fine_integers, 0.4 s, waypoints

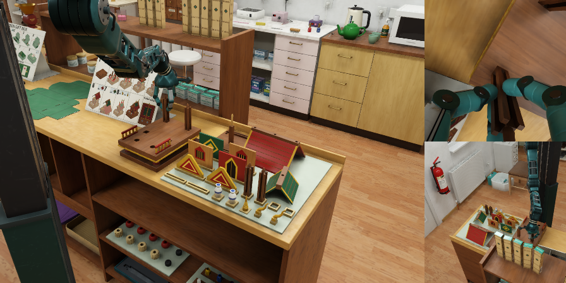R 409 490 991, -3 -2 -100, -86 -52 4, 11, tips 0 -6 151, 16 9 152, -14 8 152. Base. Camera 5 -866 1627, 36 79 -50, 91 -40 2
40918,49003,99094,27096,-15295,-285,1057,0,-574,15095,1595,921,15156,-1436,829,15202,0,0,0

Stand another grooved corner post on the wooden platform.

40933,49045,98577,27111,-15304,-276,0,-100,15,14778,288,417,14546,-138,-170,14406,-1,0,1
